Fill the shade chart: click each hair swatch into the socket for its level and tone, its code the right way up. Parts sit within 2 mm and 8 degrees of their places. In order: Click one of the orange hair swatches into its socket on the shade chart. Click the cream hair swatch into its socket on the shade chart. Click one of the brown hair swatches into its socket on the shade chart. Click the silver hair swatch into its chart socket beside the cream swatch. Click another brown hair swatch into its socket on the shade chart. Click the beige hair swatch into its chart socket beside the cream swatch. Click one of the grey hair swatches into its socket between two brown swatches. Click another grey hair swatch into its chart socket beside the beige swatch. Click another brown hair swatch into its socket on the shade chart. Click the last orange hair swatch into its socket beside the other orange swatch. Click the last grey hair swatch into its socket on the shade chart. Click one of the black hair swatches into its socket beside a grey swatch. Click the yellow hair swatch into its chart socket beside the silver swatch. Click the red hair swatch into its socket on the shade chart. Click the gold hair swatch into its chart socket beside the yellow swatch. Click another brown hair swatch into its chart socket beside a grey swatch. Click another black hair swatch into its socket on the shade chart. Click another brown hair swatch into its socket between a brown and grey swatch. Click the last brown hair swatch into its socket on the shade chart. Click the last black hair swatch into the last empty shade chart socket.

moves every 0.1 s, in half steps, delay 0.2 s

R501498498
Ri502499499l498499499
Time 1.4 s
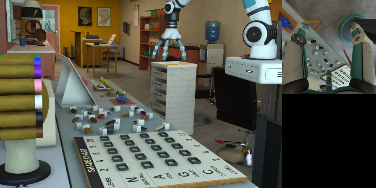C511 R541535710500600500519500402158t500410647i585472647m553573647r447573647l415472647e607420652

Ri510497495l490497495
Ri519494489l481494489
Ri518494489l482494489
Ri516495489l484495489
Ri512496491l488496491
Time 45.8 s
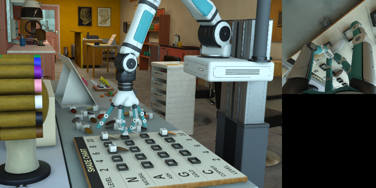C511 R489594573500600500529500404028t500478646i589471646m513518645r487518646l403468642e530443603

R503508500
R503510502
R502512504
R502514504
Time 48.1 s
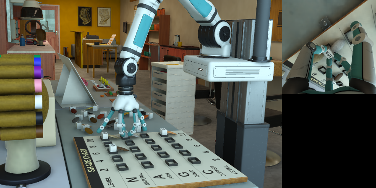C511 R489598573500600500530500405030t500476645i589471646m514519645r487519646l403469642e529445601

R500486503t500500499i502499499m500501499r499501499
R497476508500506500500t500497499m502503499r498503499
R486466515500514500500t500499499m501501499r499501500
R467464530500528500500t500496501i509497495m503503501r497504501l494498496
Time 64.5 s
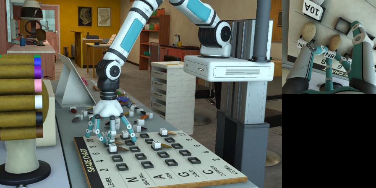C511 R475599551500600500478500402023t500480644i589471645m513518645r490513643l411471645e525457592

R503492502r512483487
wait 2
R503494502t500514492m492488493r507491494
R503496502t500499500m500499500r500499500
Rm500501500r500501500
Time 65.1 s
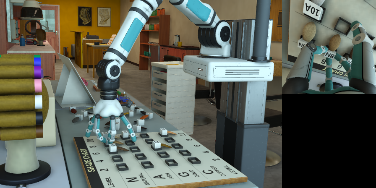C511 R475598551500600500478500402024t500479644i589471645m513518645r490514644l411471645e525457592

R503494502
R503490502t500500499m500500499r500500499
R502486504500502500500m500500499r500500499
R500474510500504500500t500497499m502502499r498502499
R494464521500508500500t500499500m501501500r500501499
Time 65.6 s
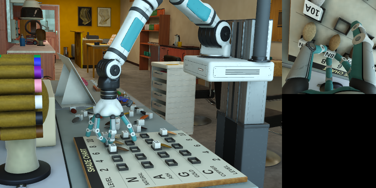C511 R475597551500600500478500402029t500477645i589471645m514520646r488516644l411471645e526456593

R484462543500520500500t500496501i504499498m503503501r497505501l496499498
R471464566500530500500t500496501i513496492r496506502l487496492
R462474589500540500500t500495502i513496492m502503501r495507503l485495491
R455482604500548500500t500496501i513496492l485495490
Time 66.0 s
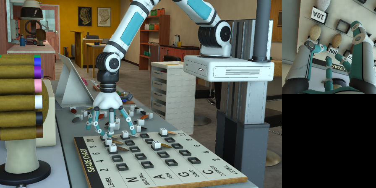C511 R472591557500600500468500405034t500474645i591471645m516522646r487518644l409471645e526450599

R452490615500554500500t500497501i511496492m501502500r497503501l488496491
R451496616500554500500i510497492r498502501l492497493
R452498617500554500500i507497494m501501500l495498495
R451498616502554501500l497499497
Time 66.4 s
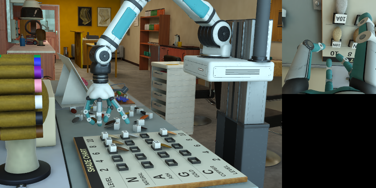C511 R462588579500600500436500423044t500469646i607466634m518525646r482524646l392465633e521447611

R451498616502554501500i502499498
R451498616500554500500
R452498617500554500500
R452498617502554501500i502500498
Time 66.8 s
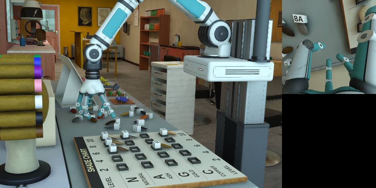C511 R451588604500600500411500454046t500469646i612463630m518525646r482525647l388464629e516448624

R451500616502554501500i503499497
R451500616500554500500
R453506613500552500500
R455510604502548501500
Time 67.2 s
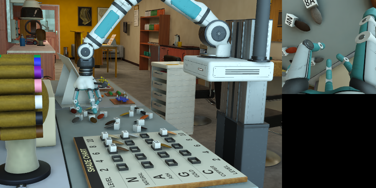C511 R440588629500600500400500494046t500469646i611464631m518525646r482525647l388464629e511453636

R464520586502540501500
R473526565502530501500
R485528539502518501500
R494522518500508500500
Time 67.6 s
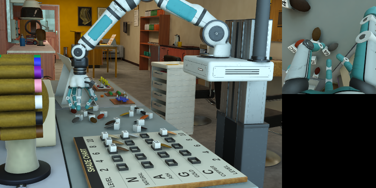C511 R431591649500600499404500527046t500469646i612464630m518525646r482525647l388464629e506460646

R501514506
R502508501
R500500500502500501500
hold
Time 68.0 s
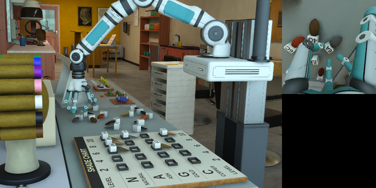C511 R430596653500600499405501532046t500469646i612464630m518525646r482525647l388464629e504464647

R503498500
hold
hold
hold
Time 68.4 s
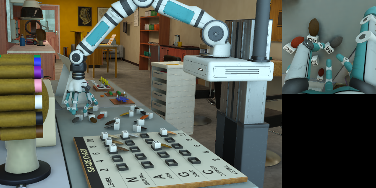C511 R430596653500600500405500532046t500469646i612464630m518525646r482525647l388464629e504464647

hold
R503498500
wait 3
R502506501
R502514501t500501501i501500499m500499501r502498500
R502520501t500505501m498497501r504496500
R503524500t500508500m496494500
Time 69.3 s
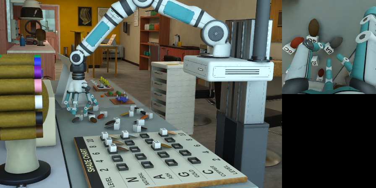C511 R430598653500600500405500532046t500469647i612464630m518525646r482525647l388464629e504465647

R503520500m497495500r503495500
R502510501t500506500m496495500r503495500
R502504501t500504500m497496500
Rt500505497m497496497r503496497l500500501
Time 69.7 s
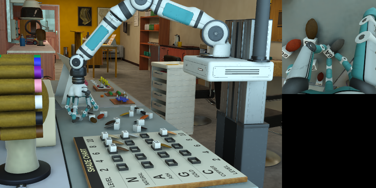C511 R430602653500600500405500532032t500477647i610464631m515520647r486520647l388464629e503468647

Rt500515491i499500500m492490493r508489493l503501503
R503500500t500522486i496501503m489485489r512483488l506502505
R502492501t500518489i494502505m491487492r510486491l506502505
R503482500t500517491i495502504m492488493l506502505
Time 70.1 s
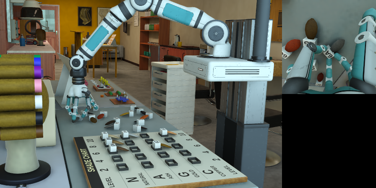C511 R430602653500600500405500532029t500479646i605466636m513518646r487519646l391465633e503468647

R505466496500498500500t500518490i497501502m491487492r510485491l506502505
R510454490500494500500t500519489m490486491l506502504
R518446473500484500500l506502504
R531450453500474500500i502499499l506502504
